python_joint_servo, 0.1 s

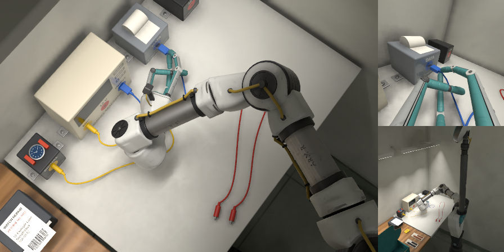R joints 97 34 -121 86 -150 104 52, 677 -442 887, 40 -88 -24, -90 -34 -27, 33, tips 0 54 154, 8 1 197, -7 2 197. Torso joints 303. Base. Camera 289 23 2263, 16 -23 -96, -82 -57 0
arm.servo_j([1.687, 0.600, -2.118, 1.509, -2.619, 1.822, 0.913])
arm.gripper.move(0.033)
arm.move_thumb(0.000, 0.054, 0.154)
arm.move_index(0.008, 0.001, 0.197)
arm.move_middle(-0.007, 0.002, 0.197)
torso.move(0.303)
base.move(0.000, 0.000, 0.000)

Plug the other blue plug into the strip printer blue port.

arm.servo_j([1.685, 0.594, -2.115, 1.491, -2.621, 1.810, 0.904])
arm.gripper.move(0.031)
arm.move_thumb(0.000, 0.053, 0.155)
arm.move_index(-0.006, 0.000, 0.193)
arm.move_middle(0.006, -0.001, 0.192)
